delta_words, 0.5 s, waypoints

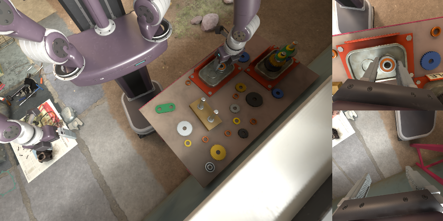R -485 591 89, 0 100 0, 91 0 42, 94. L 205 589 425, -4 99 13, 94 0 34, 46. Base. Camera 1453, -8 94 34, 100 8 0

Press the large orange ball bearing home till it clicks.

R down 1 near 1 L right 0 tipaway 0 open 15 B500500500
